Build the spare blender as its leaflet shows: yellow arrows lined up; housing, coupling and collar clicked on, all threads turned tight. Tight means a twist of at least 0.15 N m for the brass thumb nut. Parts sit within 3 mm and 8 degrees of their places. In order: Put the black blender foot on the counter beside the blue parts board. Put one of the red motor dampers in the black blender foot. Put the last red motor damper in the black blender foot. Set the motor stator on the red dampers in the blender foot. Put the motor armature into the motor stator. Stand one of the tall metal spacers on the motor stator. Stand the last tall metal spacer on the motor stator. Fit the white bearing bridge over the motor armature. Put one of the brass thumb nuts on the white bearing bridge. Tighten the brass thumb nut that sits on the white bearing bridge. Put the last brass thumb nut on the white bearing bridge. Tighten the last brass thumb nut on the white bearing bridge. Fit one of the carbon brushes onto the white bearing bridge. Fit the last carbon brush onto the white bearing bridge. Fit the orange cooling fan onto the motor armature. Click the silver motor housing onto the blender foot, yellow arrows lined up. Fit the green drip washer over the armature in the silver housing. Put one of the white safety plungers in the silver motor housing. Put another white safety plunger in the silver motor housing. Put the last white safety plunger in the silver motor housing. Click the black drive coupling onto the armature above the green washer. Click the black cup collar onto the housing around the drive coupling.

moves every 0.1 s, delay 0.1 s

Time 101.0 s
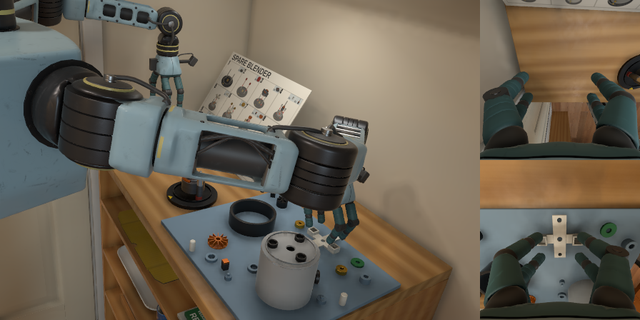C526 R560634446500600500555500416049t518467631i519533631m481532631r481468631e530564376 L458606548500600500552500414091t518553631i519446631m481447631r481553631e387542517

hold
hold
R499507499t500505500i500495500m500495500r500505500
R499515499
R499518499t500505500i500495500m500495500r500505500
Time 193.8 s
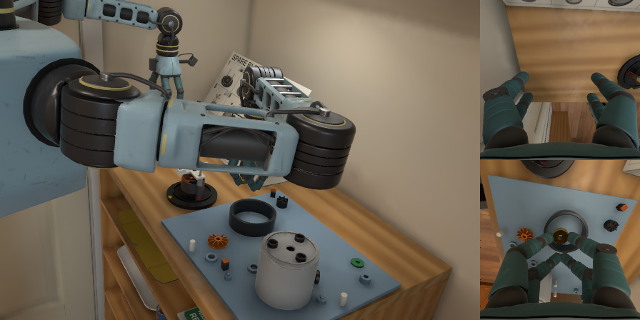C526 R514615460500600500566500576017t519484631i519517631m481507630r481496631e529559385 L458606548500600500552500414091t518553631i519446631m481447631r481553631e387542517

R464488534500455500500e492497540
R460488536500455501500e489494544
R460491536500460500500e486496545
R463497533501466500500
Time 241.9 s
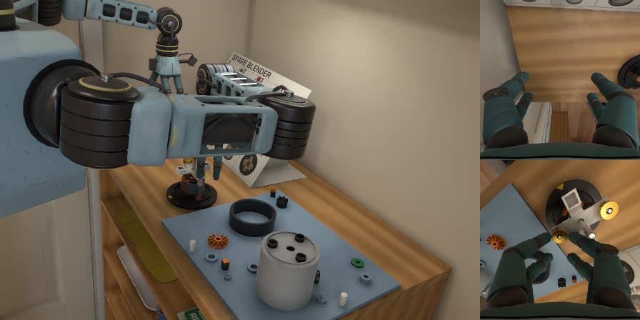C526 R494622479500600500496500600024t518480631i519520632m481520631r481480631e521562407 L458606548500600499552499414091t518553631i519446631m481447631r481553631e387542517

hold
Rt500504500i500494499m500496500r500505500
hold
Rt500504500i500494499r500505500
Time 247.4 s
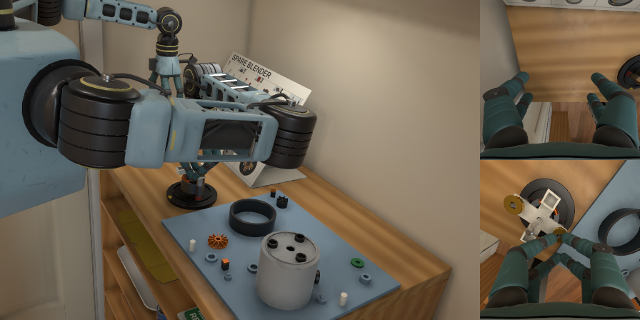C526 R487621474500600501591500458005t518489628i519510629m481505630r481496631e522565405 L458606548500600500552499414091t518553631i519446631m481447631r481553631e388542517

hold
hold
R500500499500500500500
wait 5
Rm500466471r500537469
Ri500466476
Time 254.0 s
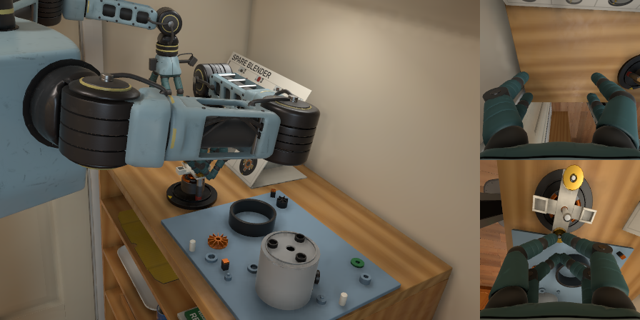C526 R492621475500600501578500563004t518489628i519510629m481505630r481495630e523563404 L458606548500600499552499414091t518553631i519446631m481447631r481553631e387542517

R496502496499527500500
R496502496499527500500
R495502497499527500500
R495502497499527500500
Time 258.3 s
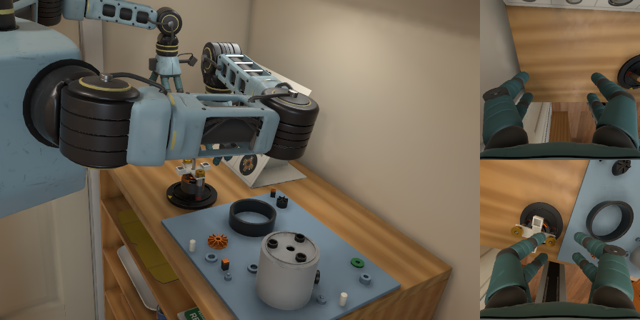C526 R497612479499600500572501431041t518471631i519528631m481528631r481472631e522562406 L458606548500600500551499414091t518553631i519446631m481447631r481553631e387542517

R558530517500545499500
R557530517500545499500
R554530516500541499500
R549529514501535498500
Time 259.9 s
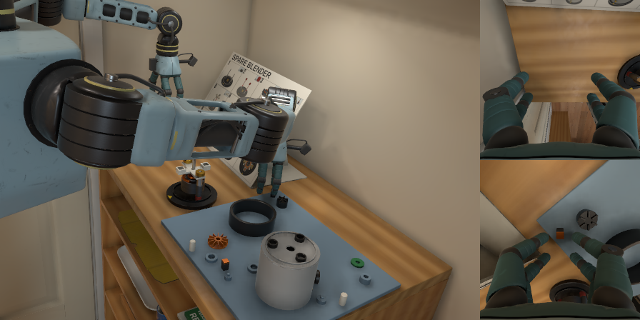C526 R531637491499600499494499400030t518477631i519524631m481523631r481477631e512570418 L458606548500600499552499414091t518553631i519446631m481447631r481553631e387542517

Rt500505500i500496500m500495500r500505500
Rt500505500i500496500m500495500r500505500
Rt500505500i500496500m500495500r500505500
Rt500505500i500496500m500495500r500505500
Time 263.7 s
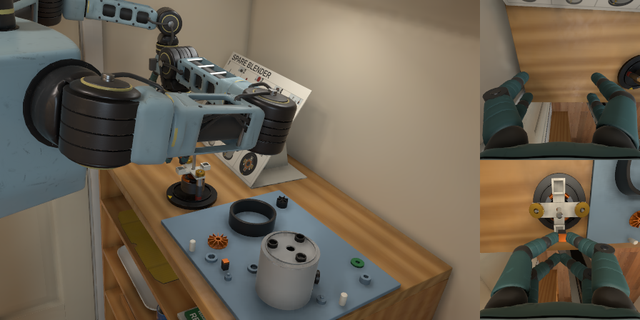C526 R473617480500600500549500413006t519492631i519515631m481506630r481495630e515565416 L458606548500600499551499414091t518553631i519446631m481447631r481553631e387542517

hold
hold
hold
R499502500500499500500
R498504501
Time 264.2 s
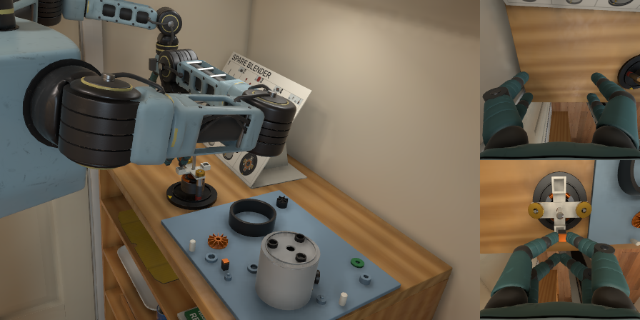C526 R473617480500600500549500413006t519492631i519515631m481506630r481495630e515565416 L457606548500600499552499414091t518553631i519446631m481447631r481553631e387542517

R498506501499499501500
R499507500499499501500
R499508499
R500508499
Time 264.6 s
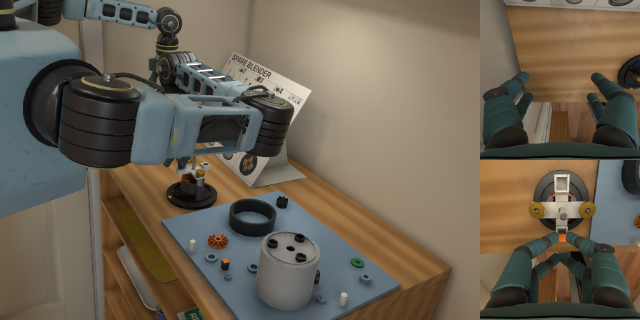C526 R472619481499600499550500414006t519492631i519515631m481506630r481495630e514567417 L457606548500600499552499414091t518553631i519446631m481447631r481553631e387542517

R500506499
hold
hold
Rt500511495i499481491
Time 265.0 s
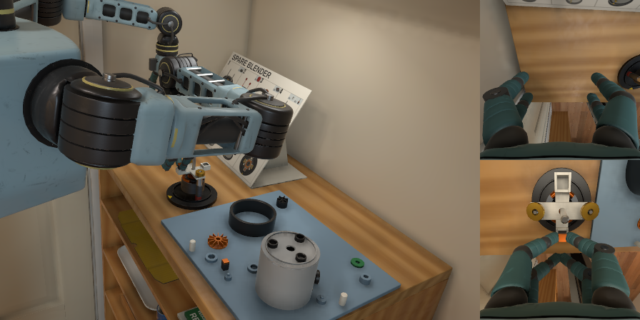C526 R472621481499600499550500414006t519492631i519515631m481506630r481495630e514567417 L458606548500600499551499414091t518553631i519446631m481447631r481553631e387542517

hold
hold
R500499498t500506498i500490497m500492497r500507497
R500498498t500501500i500501500m500501500r500501500
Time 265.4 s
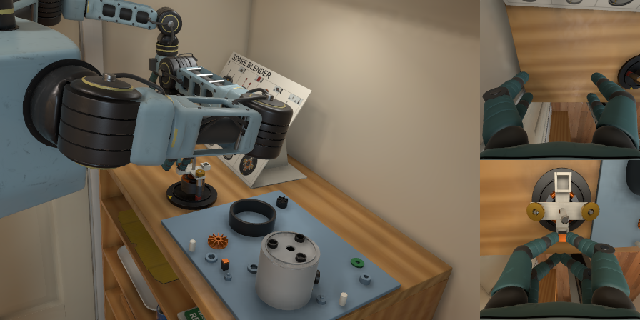C526 R472621481499600499550500414007t519492631i519515631m481506630r481494630e514567417 L457606548500600499552499414091t518553631i519446631m481447631r481553631e387542517

R500498497t500498500i500502500m500502500r500498500
R501497497t500496500i500504500m500504500r500496500
R500495497t500488500i500510500m500511500r500488500
R500492497t500480500i500518500m500519501r500481501
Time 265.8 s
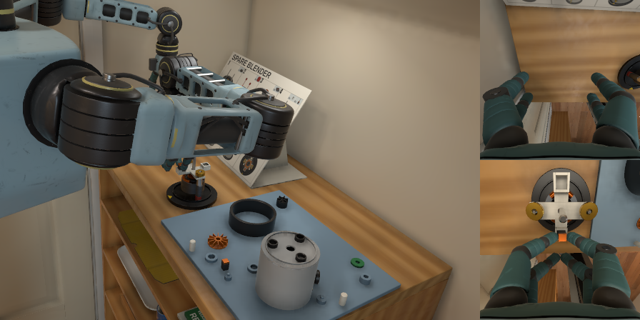C526 R473621480499600499550500414013t519489631i519518631m481509630r481492630e514567416 L458606548500600499552499414091t518553631i519446631m481447631r481553631e387542517

R501486495500499500500t500485500i500512500r500483501
R504481491500497500500i500503499m500512500r500488500
R508483483500492500500i500498500r500494500
R513489473500487500500
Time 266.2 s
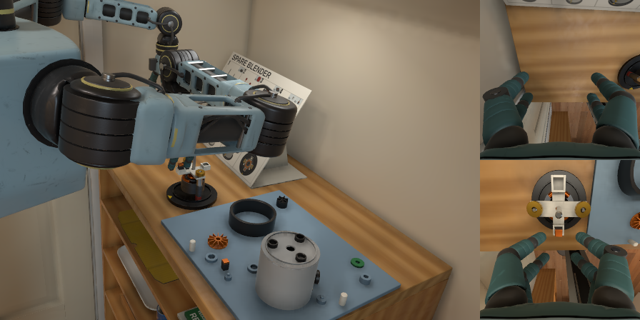C526 R473616479499600499552500415042t519472631i519530631m481526631r481474631e515565415 L457606548500600499552499414091t518553631i519446631m481447631r481553631e387542517

R519499461500478500500m500501500
R524507451500470500500
R527512446500463500500
R527514445500459500500
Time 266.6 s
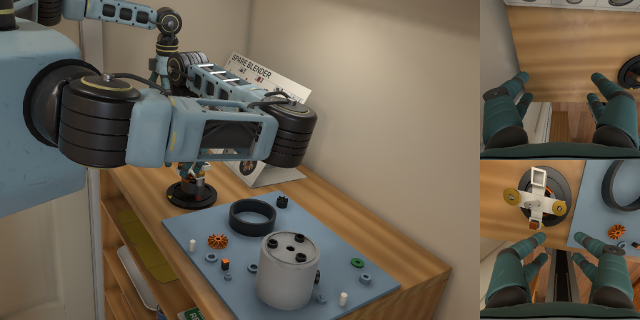C526 R480616467499600500572500430040t519472631i519528631m481528631r481472631e522565406 L457606548500600499552499414091t518553631i519446631m481447631r481553631e387542517

R525515447499458500500
R524515449499457499500
R524515449499457500500
R525514449499457500500
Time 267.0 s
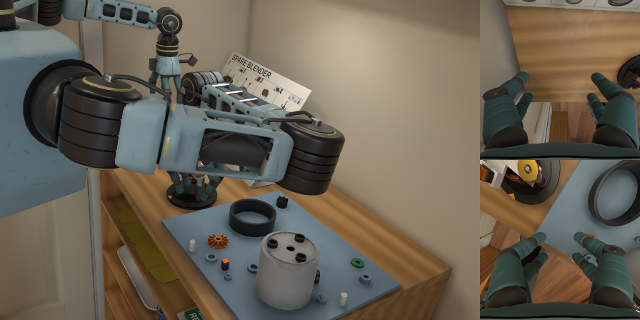C526 R490621449500600500597500476040t519472631i519528631m481528631r481472631e529565383 L458606548500600499552499414091t518553631i519446631m481447631r481553631e387542517

R526515447500457500500
R526516446500458500500
R524516448500463500500
R522516453499469500500
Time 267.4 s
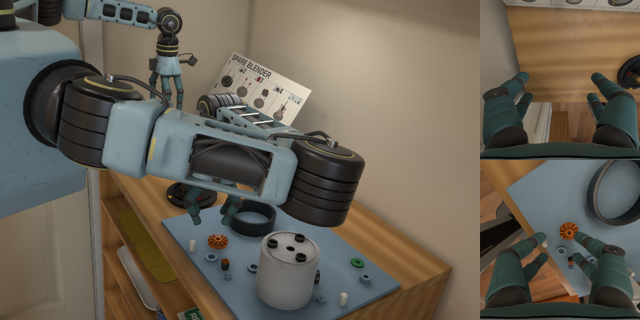C526 R499626434500600501598500518040t519472631i519528631m481528631r481472631e529564367 L458606548500600499552499414091t518553631i519446631m481447631r481553631e387542517

R517516463499478500500
R512515474499485500500
R506511485
hold
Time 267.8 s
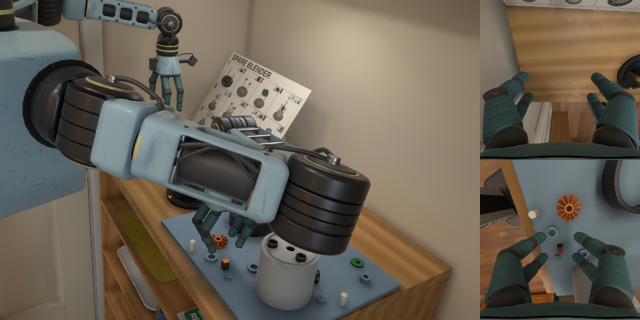C526 R505631423500600500591500542040t519472631i519528631m481528631r481472631e526562351 L458606548500600500552499414091t518553631i519446631m481447631r481553631e388542517

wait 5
R499499500
hold
hold
R498507500500499500500t500506500i500495500m500495500r500505500
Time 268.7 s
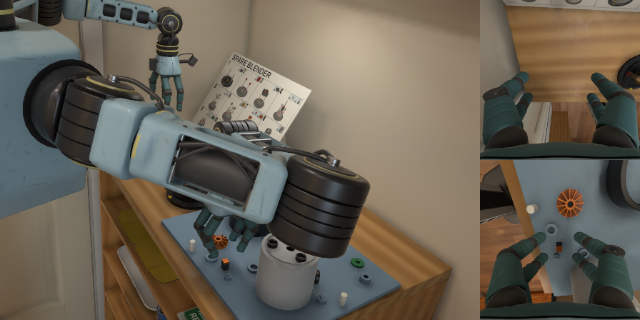C526 R505632422500600500590500543040t519472631i519528631m481528631r481472631e526562350 L458606548500600500552500414091t518553631i519446631m481447631r481553631e388542517

R497515500500498500500
R497518499t500506500i500495500m500495500r500505500
R498516499t500506500i500495500m500495500r500505500
Rt500506500i500495500m500495500r500505500
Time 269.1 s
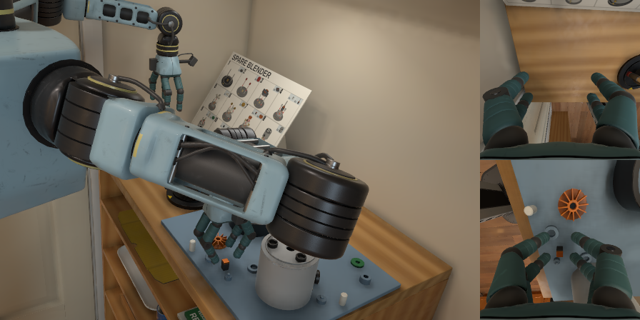C526 R505637422500600500590500545028t519479631i519523631m481523631r481478631e526564351 L458606548500600500552500414091t518553631i519446631m481447631r481553631e388542517

R499505499t500506500i500495500m500495500r500505500
Rt500506500i500495500m500495500r500505500
R499500500t500506500i500495500m500495500r500505500
Rt500506500i500495500m500495500r500505500
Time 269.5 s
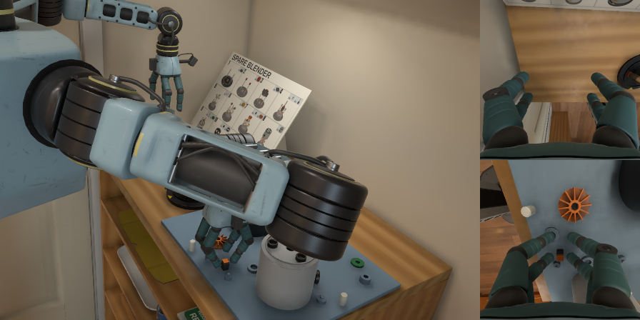C526 R505638422500600500589500545014t519487631i519517631m481517631r481483631e526564351 L458606548500600500552500414091t518553631i519446631m481447631r481553631e388542517

Rt500506500i500495500m500495500r500505500
Rt500506500i500495500m500495500r500505500
Rt500506500i500495500m500495500r500505500
Ri500495500m500501500r500501500
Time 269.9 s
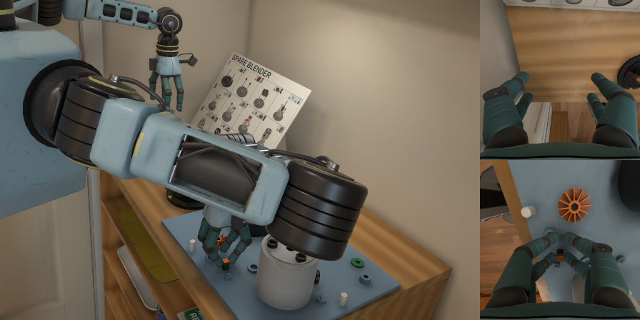C526 R505638422500600500589500545003t519493632i519512631m481513631r481487631e526564351 L458606548500600500552500414091t518553631i519446631m481447631r481553631e388542517

Ri500495500m500501500
Ri500494499r500500499
Rt500503499i500497499m500496499r500504499
Rt500505498i500495498m500493498r500507498
Rr500507498
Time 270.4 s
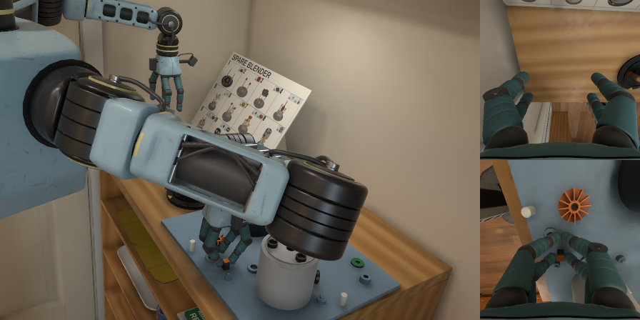C526 R505638422500600500589500545000t519495632i519509632m481513631r481488631e526564351 L458606548500600500552500414091t518553631i519446631m481447631r481553631e388542517

hold
Rt500504498i500495497m500494498
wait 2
R499491502
R498482507500502500500i500495498
R497473519500508500500
R496470532500515500500t500503499e511496533
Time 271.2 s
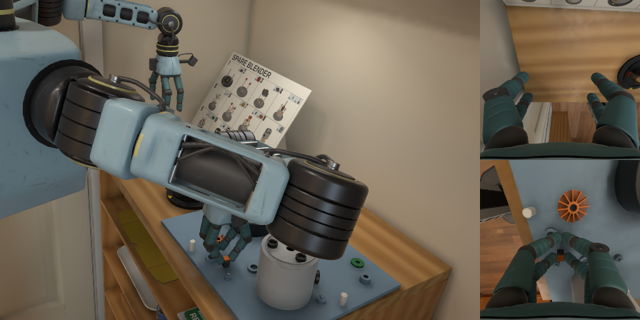C526 R505635424500600500590500543000t519497631i519509631m481513631r481488631e527564353 L458606548500600500552500414091t518553631i519446631m481447631r481553631e388542517

R495470547500525500500
R493472558500532499500
R492475563500538499500t500502498i500496498
R492476563501542499500
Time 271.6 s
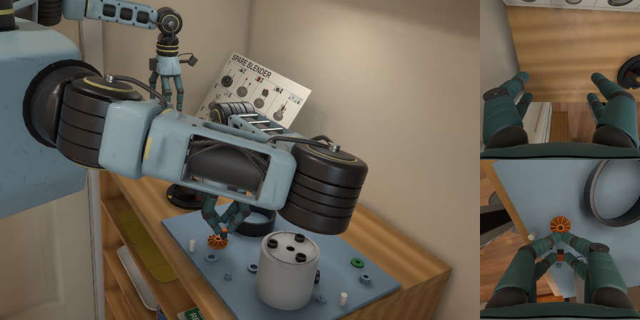C526 R503627436500600499598500522000t519497631i519509631m481513631r481488631e529563365 L458606548500600500552500414091t518553631i519446631m481447631r481553631e388542517

R492478561501544500500
R492478559501544500500
R493479559501544499500
R493479560501544499500
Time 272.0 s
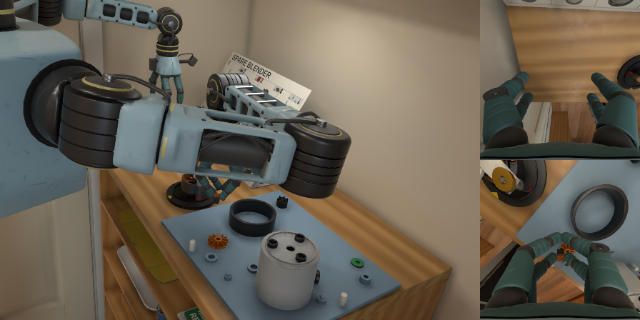C526 R500619456500600499597500475000t519496630i519509631m481513631r481488631e529564385 L458606548500600500552500414091t518553631i519446631m481447631r481553631e387542517

R493479562501543499500
R493480562501541499500
R493483557501535499500
R494488549502528499500
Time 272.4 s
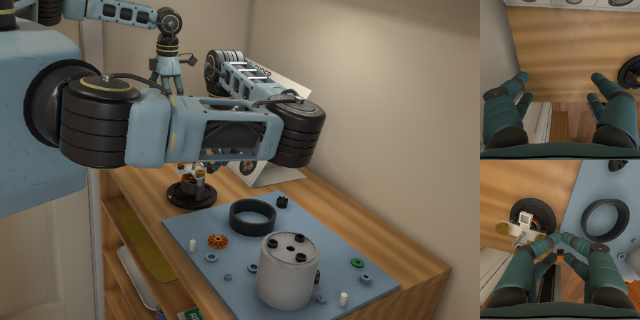C526 R497613476500600499574500433000t519496630i519509631m481513631r481488631e523562405 L458606548500600500552500414091t518553631i519446631m481447631r481553631e387542517

R495498538502520499500
R497509528502514499500t500502499
R499518517
R500521508501504499500
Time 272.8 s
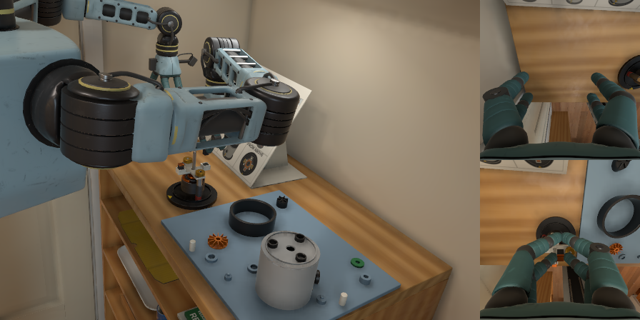C526 R495611491500600499553500415000t519496630i519509631m481513631r481488631e515561417 L457606548500600500552499414091t518553631i519446631m481447631r481553631e387542517

R501517502
hold
R501503498501500500500i500497499
hold
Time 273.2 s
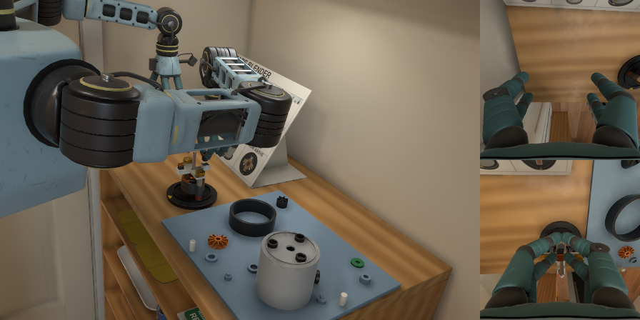C526 R495617493500600500550500413000t519496630i519509631m481513631r481488631e513563418 L458606548500600499552499414091t518553631i519446631m481447631r481553631e387542517

R500500499
hold
R500501499500500501500
R500502499500500502500
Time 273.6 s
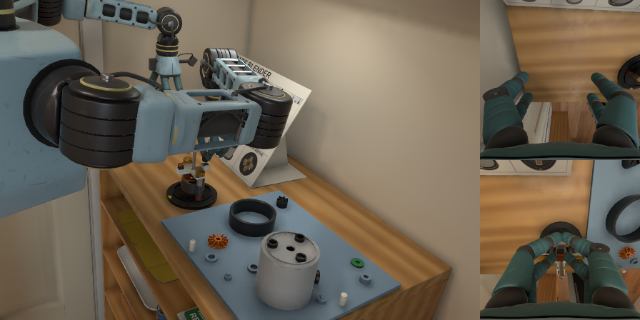C526 R495617493500600500550500413000t519496630i519509631m481513631r481488631e513563418 L458606548500600499552499414091t518553631i519446631m481447631r481553631e387542517

R501505499500500503500
R501506499500500503500
R501508498500501503500
R500508498
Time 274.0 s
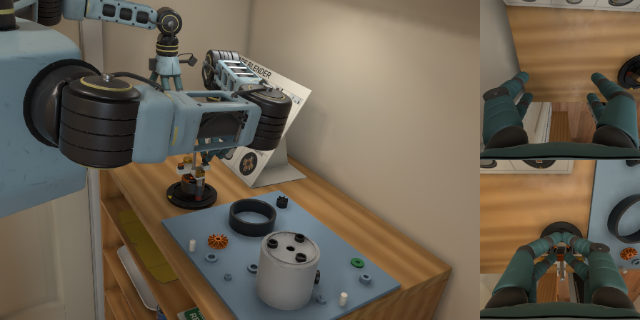C526 R495618493497600500550501413000t519496630i519509631m481513631r481488631e513564418 L458606548500600499552499414091t518553631i519446631m481447631r481553631e387542517

R500507498
hold
R499502499
hold
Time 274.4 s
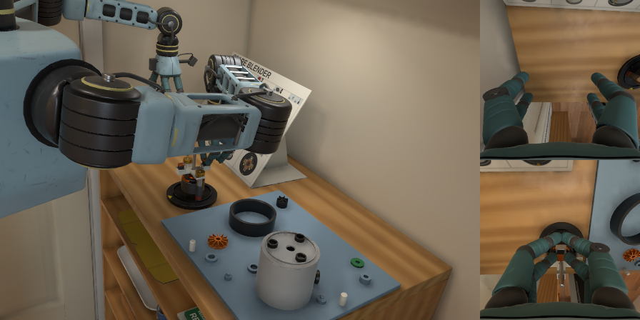C526 R495621493496600500549502413000t519496630i519509631m481513631r481489631e513565418 L458606548500600499552499414091t518553631i519446631m481447631r481553631e387542517

hold
Rt500502499
Rt500501499
R500499499t500493501i500505500m500501499r500499499
R500498499t500477502i500519501m500514500r500485500
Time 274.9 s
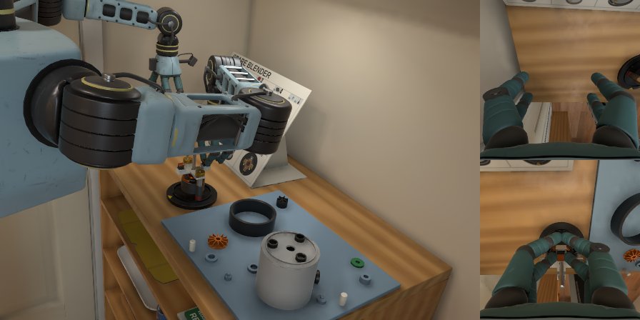C526 R495621493496600500549502413000t519496630i519509631m481513631r481489631e513565418 L458606548500600499552499414091t518553631i519446631m481447631r481553631e387542517

Rt500468501i500528501m500522500r500476500
R500497498i500525500m500521500r500478500
R500494498i500515499
R499489498
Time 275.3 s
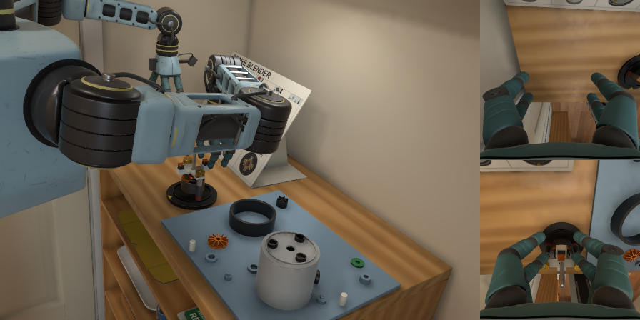C526 R495620493496600500549502413053t519465632i519534632m481532632r481468632e513565418 L457606548500600499552499414091t518553631i519446631m481447631r481553631e387542517

R499478498i500502500
R499469497
R500467492
R501471484500502500500t500501500i500499500
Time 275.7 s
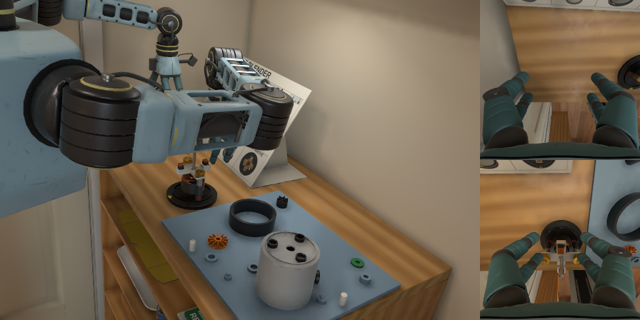C526 R495615493496600500549502413059t519462632i519538631m481536631r481464631e514563418 L458606548500600499552499414091t518553631i519446631m481447631r481553631e387542517

R503484469500505500500
R504497455500508499500
R506511442499512499500
R507520434499515499500
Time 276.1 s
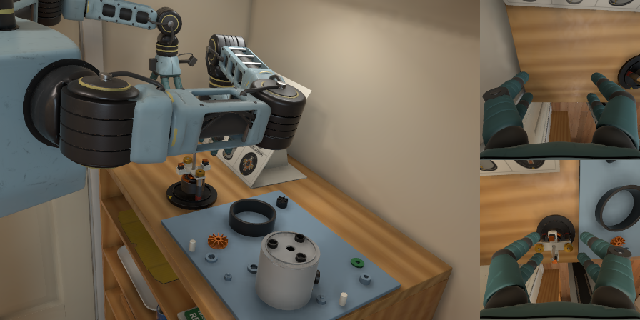C526 R496609483497600501544502410058t519463632i519537631m481536631r481464631e521561407 L457606548500600499552499414091t518553631i519446631m481447631r481553631e387542517

R506527431499518499500
R506531430499520499500
R505533430498520499500
R505534431498519499500
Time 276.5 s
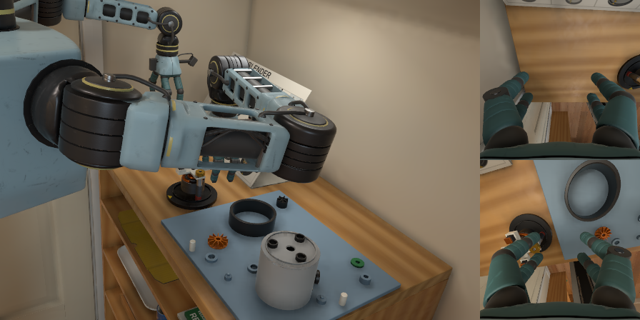C526 R500617462499600502526502403058t519463632i519537631m481536631r481464631e528566387 L458606548500600499552499414091t518553631i519446631m481447631r481553631e387542517

R505534436498516499500
R504533445498513499500
R502530459498509500500
R501526473499506500500
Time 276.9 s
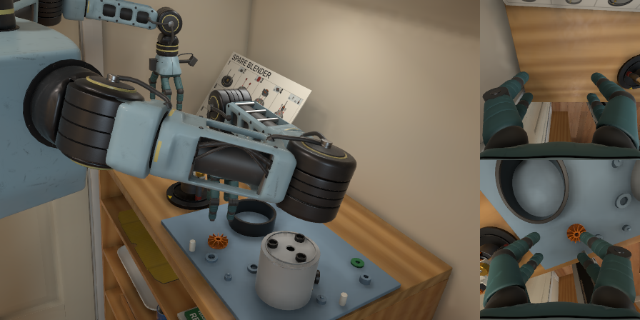C526 R502627444500600501510501400058t519463632i519537631m481536631r481464631e529568372 L458606548500600499552499414091t518553631i519446631m481447631r481553631e387542517

R500517485
hold
R499503497
hold
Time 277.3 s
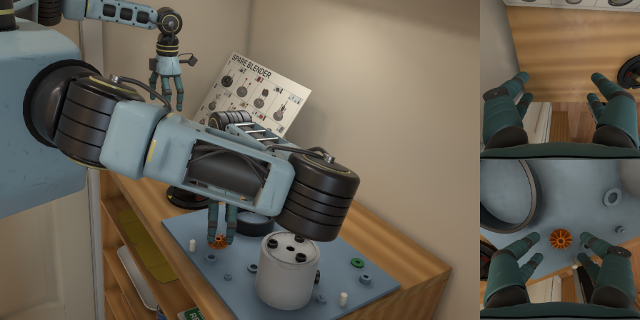C526 R503633438500600501505501400058t519463632i519537631m481536631r481464631e529569366 L458606548500600499552499414091t518553631i519446631m481447631r481553631e388542517

hold
hold
R499508500t500512500i500488500m500488500r500512500
R498515500
R498518499t500512500i500488500m500488500r500512500
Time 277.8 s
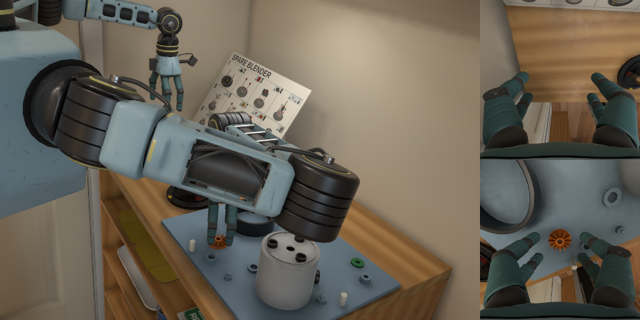C526 R503635438500600500505500400047t519469632i519532631m481532631r481468631e528570366 L458606548500600500552500414091t518553631i519446631m481447631r481553631e387542517

R498515499t500513500i500487500m500487500r500513500
R499510499t500512500i500487500m500487500r500512500
Rt500507500i500494500m500494500r500506500
Rt500502499i500494499m500497499r500505499
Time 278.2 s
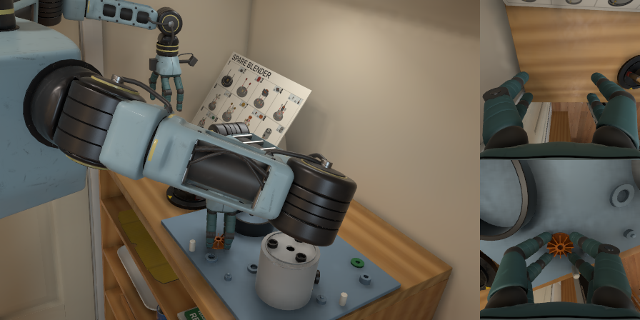C526 R503640437500600500505500400021t519482632i519520631m481519632r481481632e528571366 L458606548500600500552500414091t518553631i519446631m481447631r481553631e387542517

Rt500506497i500492497m500492497r500507497
Rt500511495i500485494m500484494r500515494
Rt500515494i500479491m500479491r500520491
hold
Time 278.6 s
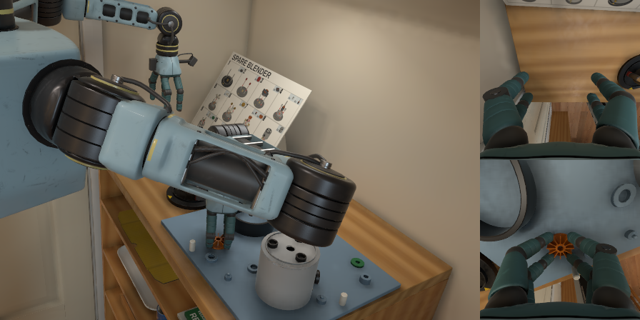C526 R503640437500600500505500400017t519484631i519517631m481517631r481484631e528571366 L458606548500600500552499414091t518553631i519446631m481447631r481553631e388542517

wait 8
R499491500e502493502
R499482501
R497473508500498500500
R494468516500496500500
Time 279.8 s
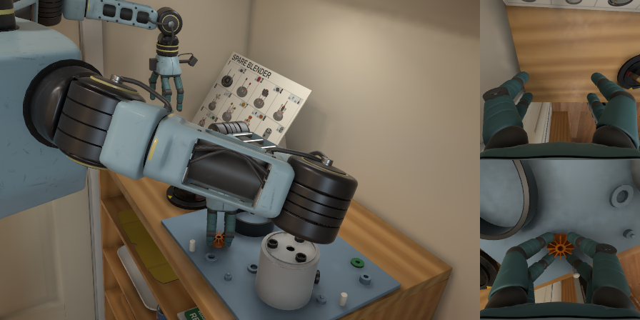C526 R503638438500600500505500400017t519484631i519517631m481517631r481484631e528570366 L458606548500600500552500414091t518553631i519446631m481447631r481553631e388542517

R489465529500493500500
R486465540500490500500
R483466549499486500500
R481467553500484500500
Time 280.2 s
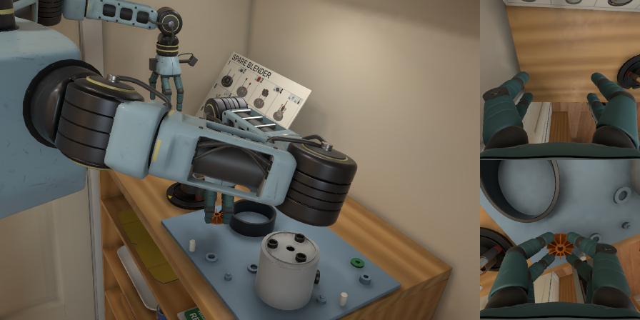C526 R499626447500600500513500401017t519484631i519517631m481517631r481484631e529567379 L458606548500600500552500414091t518553631i519446631m481447631r481553631e388542517

R480468555500482500500
R480468555500482500500
R480469555500482500500
R481469554501483500500
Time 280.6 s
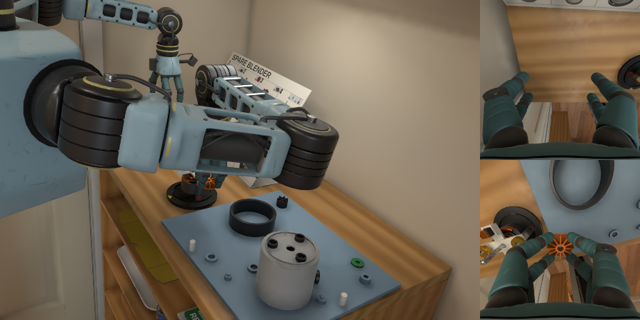C526 R493617463500600499530499404017t519484631i519517631m481517631r481484631e526565394 L458606548500600500552500414091t518553631i519446631m481447631r481553631e387542517

R482472549501486500500
R484476544501489500500
R487483534501492500500
R490489526
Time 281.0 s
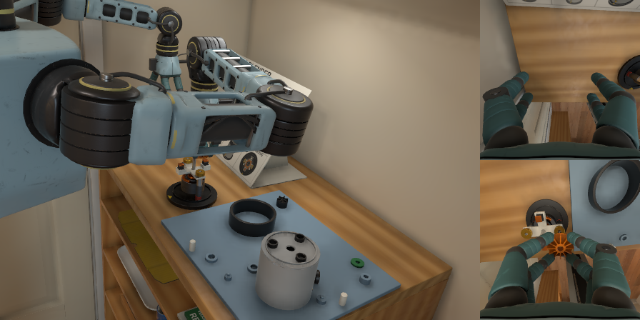C526 R487608480500600499545499411017t519484631i519517631m481517631r481484631e519561411 L458606548500600500552499414091t518553631i519446631m481447631r481553631e387542517

R495494515502497500500
hold
hold
hold
